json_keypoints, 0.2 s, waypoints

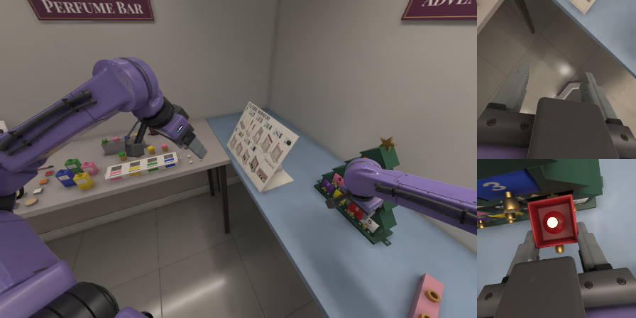R 606 -207 978, 33 -33 -88, -70 -71 0, 53. L 439 299 1199, 45 -12 -88, -25 -97 0, 72. Base. Camera 130 33 1468, 72 30 -62, 38 -93 0
{"right": {"points": [566.6, -167.5, 1083.9, 632.1, -181.3, 977.8, 580.9, -232.9, 977.8]}, "left": {"points": [384.8, 313.2, 1305.3, 427.6, 254.3, 1199.3, 450.9, 343.5, 1199.3]}, "base": [0.0, 0.0, 0.000]}

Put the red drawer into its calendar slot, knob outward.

{"right": {"points": [572.2, -172.9, 1083.7, 636.7, -187.6, 977.7, 587.4, -237.3, 977.7]}, "left": {"points": [384.6, 313.0, 1305.4, 427.4, 254.2, 1199.4, 450.6, 343.4, 1199.4]}}
